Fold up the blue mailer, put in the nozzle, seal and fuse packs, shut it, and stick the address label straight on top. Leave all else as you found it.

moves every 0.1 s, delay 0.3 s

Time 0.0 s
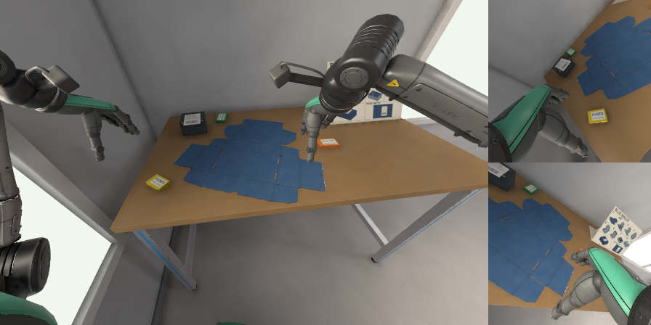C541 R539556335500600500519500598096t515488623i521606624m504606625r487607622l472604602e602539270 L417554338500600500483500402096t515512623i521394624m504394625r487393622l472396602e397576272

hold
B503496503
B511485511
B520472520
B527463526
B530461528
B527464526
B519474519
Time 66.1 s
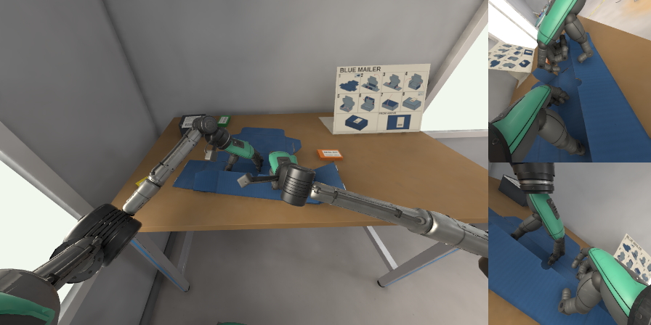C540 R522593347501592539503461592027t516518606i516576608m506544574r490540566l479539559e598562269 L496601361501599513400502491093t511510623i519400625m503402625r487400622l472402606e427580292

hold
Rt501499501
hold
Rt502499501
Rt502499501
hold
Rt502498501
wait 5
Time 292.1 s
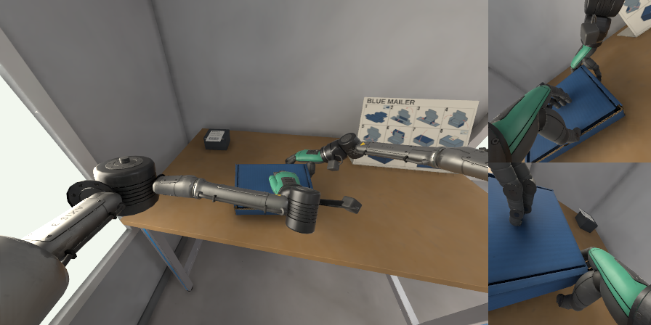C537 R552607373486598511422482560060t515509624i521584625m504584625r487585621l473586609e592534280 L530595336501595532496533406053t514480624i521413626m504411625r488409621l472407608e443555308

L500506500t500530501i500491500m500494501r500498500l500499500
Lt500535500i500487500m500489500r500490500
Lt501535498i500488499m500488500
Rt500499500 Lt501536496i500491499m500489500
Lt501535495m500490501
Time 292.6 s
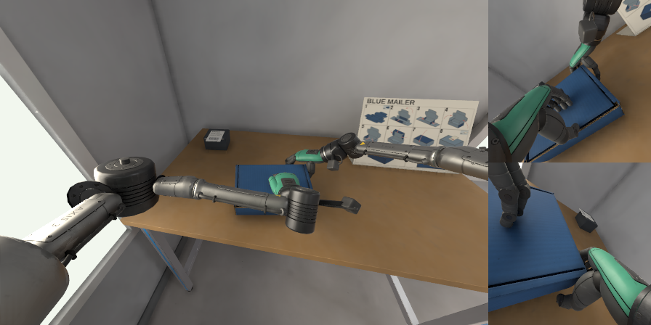C537 R552607373486598511422483560059t515510624i521584625m504584625r487585621l473586609e592534280 L530596336502595532496532405044t515478624i521418626m504419625r487416622l472412609e443556308

Lt501536494m500490502
Lt501536493m500489502
Li500500501m500488502
R500497501 L500508496t501531493i500503501
R502478504t500501501 L500494498t502526494i500504501m500488502
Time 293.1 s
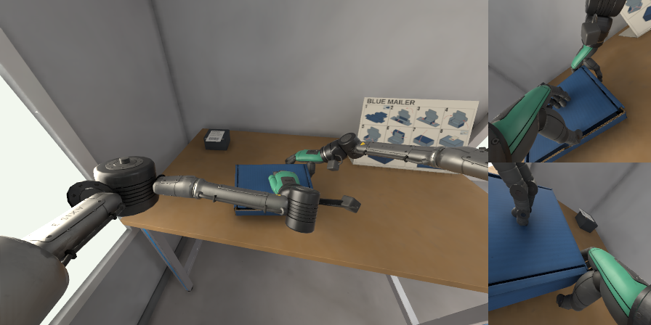C537 R552607373486598511422482560060t515509624i521584625m504584625r487585621l473586609e592534280 L529595337502594534497534406064t515488625i521405625m504413624r487409622l472408608e443555308

R505456507 L501476499t502523494i500504500m499488502
R507443509t500501500 L501460501t502512496m499495501
R506445506t500497500i500504501m500503500r500503500l500504500 L498456501499501500500t499494502m500500499r500501500e499480504
R505457494499501499500t500495500i500506501m500505500r500505500l500502500e507478491 L488465502498507501500t498485504i500501500m500508499e481480503
R504471482498502498500t500495500i500505500 L478476504497513502500t498485504m500510499
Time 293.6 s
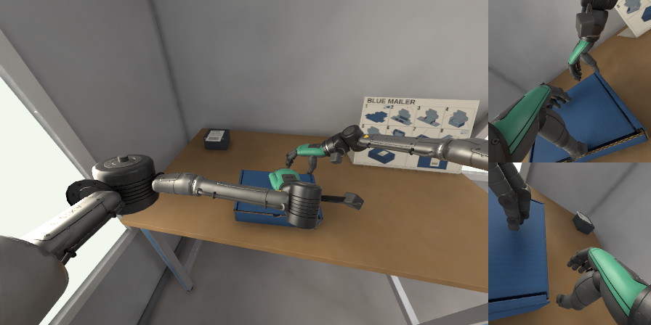C537 R552598374486598511422482560060t515509625i521584625m504584625r487585621l473586609e592529279 L529591336501595532496532405094t517514621i521409626m504401626r487409622l472408608e443554308

R504480473498502498500l500502500 L470484504496517503500t499489502i500501500m500505500
R504483470498502498500e523482476 L468486503495519503500t500497501m501500500
R504485468498502497500l500502499e523486474 L467487502495519503500t500488501i500506500m500502500
R504485468498502497500e520487475 L468488502495519503500t500498500i500501500m500502500
R504485469497502498500e517486474 L468489503495519503500t500492500i500504500m500503500
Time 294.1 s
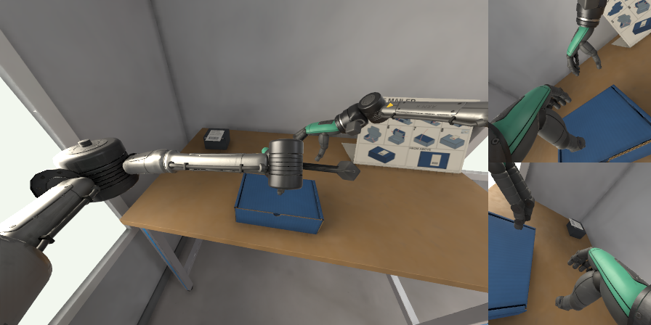C538 R555578369488599510423485562069t515505625i521589626m504589625r487589621l473589609e597516273 L522575337503596528481528406075t515500624i521410625m504409625r487410622l472408608e431546308

R504484469497502498500e516488475 L467488504494519503500t500503499i500497500m500501500
R504485469497502498500e515490475 L467487504494519503500
R504485469497502497500l499504499e513490474 L468487504495520503500
R504485469497502497500e511489474 L468488504495520503500
R504485469497502497500e509488474 L468488504495519504500
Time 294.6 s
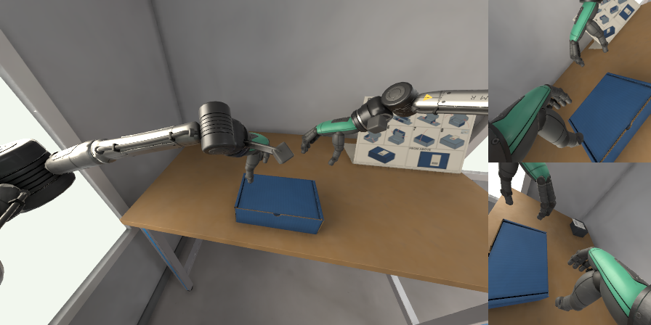C537 R557571353492600507425490565070t515504625i521590625m504589625r487589621l474588610e607509259 L505569338505598517449517416065t515492625i521414625m504411625r487410622l472408608e406542299

R504484469498502498500e510491473 L468487504495519503500
R504485468498502498500e512500474 L468488503495519503500
R504485468497502498500e515509475 L468488503495520503500
R504486471497502497500e512508478 L470488503495519503500
R503491482e507504486 L481492502496512502500
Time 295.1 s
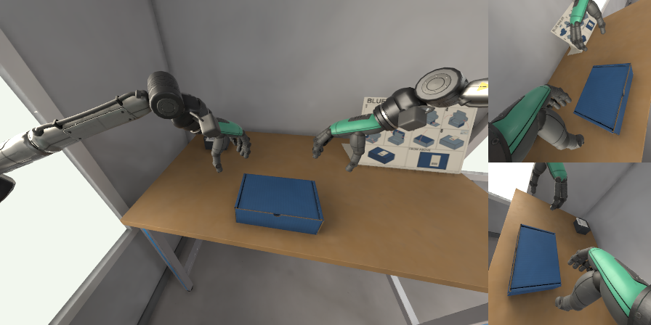C537 R559563337497600503427496569070t515504625i521590625m504589625r487589621l473591608e613504246 L489562340504600507422507437070t515496624i521411626m504411625r487410622l472408608e393539289

hold
hold
R500500501
hold
hold
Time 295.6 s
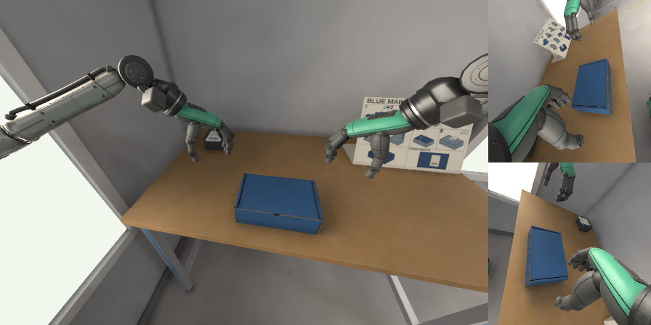C537 R561558326500600501429500570070t515504625i521590625m504589625r487589621l473592608e618507237 L477558340501600500409501458070t515496624i521411625m504411625r487410622l472408608e390538286

L499500499
L499500499
hold
hold
Li500499500m500501500
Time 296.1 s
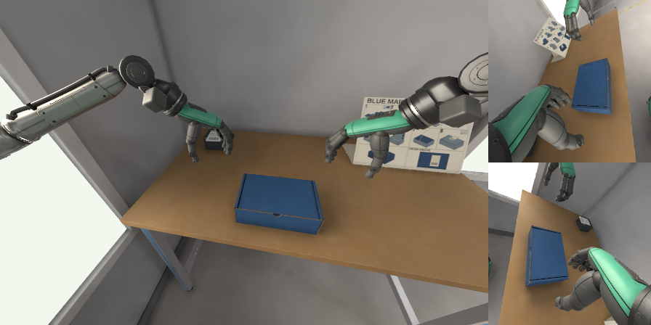C537 R561558326500600500429500570070t515504625i521590625m504589625r487589621l473592608e618507237 L477558340501600500409501458070t515496624i521411625m504411625r487410622l472408608e390538285

Lt500504501i499495501m500511498r500507499l500502501
Lt500509501i497489500m501534482r501528490l502519503
Lt500514499i495486498m502541463r502547467l506545491
Lt500512498i495489497m502533458r503541452l507552465
Li497494498m501514470r502520458l504533451
Lr501504476l500507462
Lm500501494l500498484
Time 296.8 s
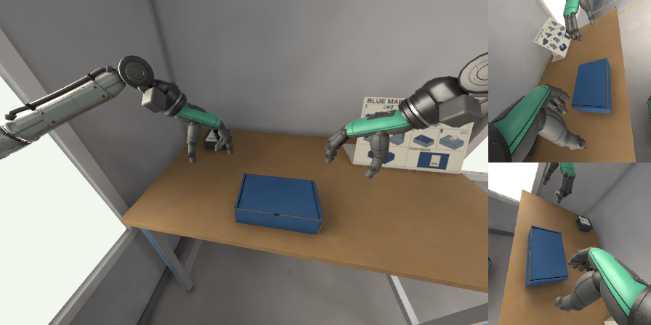C537 R561558326500600500429500570070t515504625i521590625m504589625r487589621l473592608e618507237 L477558340501600500409501458068t515505625i518400626m505443608r488439611l475429612e390538285

Lm500500495r500500496
Lr500500498l501500498
Ll500500498
Ll500500498 B501500500
B506500500
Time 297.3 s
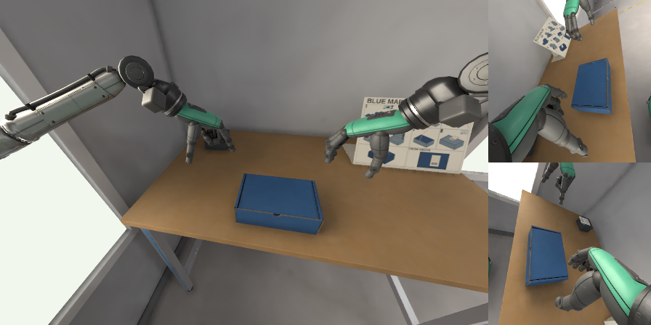C537 R561558326500600500429500570070t515504625i521590625m504589625r487589621l473592608e618507237 L477558340501600500409501458072t515512623i515394623m506457576r490460567l479462563e390538285

B514500500
Ll500499499 B523500500
B530500500
B534500500
B534500500
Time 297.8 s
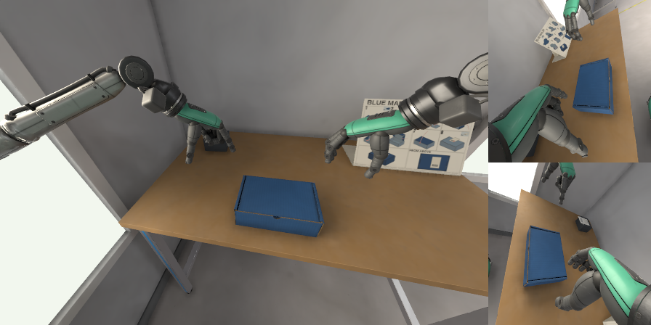C537 R561558326500600501429500570070t515504625i521590625m504589625r487589621l473592608e618507237 L477558340501600500409501458072t515512623i515394624m506457574r490460566l479462560e390538285

B530500500
B523500500
B514500500
hold
hold
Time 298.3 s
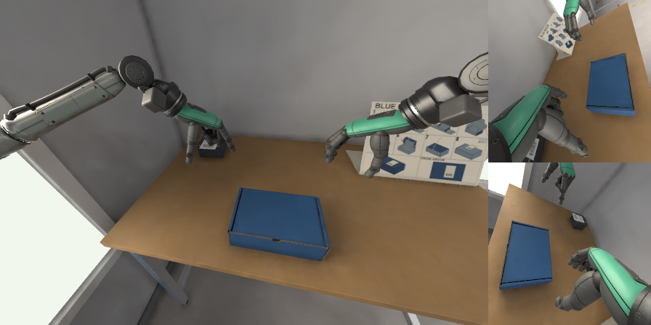C538 R561558325500600500429500570070t515504625i521590625m504589625r487589621l473592608e618507235 L477558340501600500409500458072t515512623i515394624m506457574r490460566l479461560e390538283

hold
hold
hold
hold
hold
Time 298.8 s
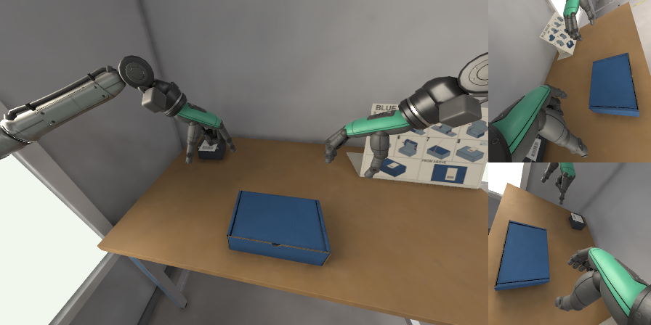C537 R561558326500600500429500570070t515504625i521590625m504589625r487589621l473592608e618507237 L477558340501600500409501458072t515512623i515394624m506457574r490460566l479461560e390538286

hold
hold
hold
hold
hold
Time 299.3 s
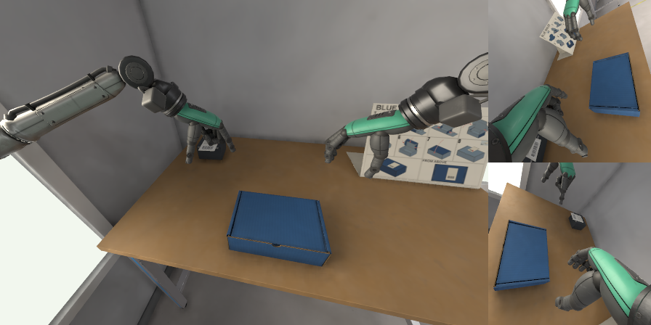C537 R561558326500600500429500570070t515504625i521590625m504589625r487589621l473592608e618507237 L477558340501600500409501458072t515512623i515394624m506457574r490460566l479461560e390538285

hold
hold
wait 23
L496504507503496498500t500497501i500509502
L491508515507491495500t500492502i500514502
L489511519509489493500t500489501i500517501
